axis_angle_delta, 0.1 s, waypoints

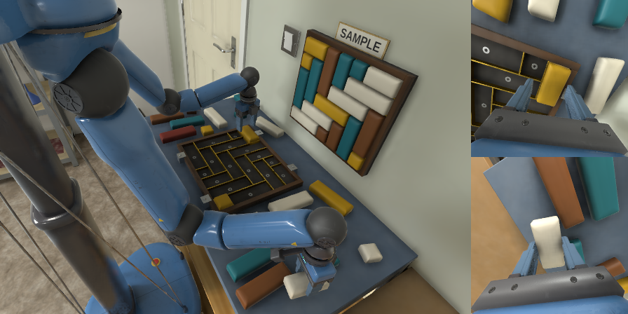R 414 -505 82, 4 -3 -100, 21 98 -2, 48. L 600 150 73, 1 0 -100, 99 17 1, 64. Base. Camera 99 -677 741, 36 66 -66, 89 -45 4

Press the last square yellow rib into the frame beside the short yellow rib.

right position: 6.3 12.5 1.0; rotation: 0.07 -0.09 -0.99 25.0; gripper: 3.8
left position: -4.9 3.6 0.0; rotation: 0.00 -0.05 1.00 24.9
base: 0.0 0.0 0.1
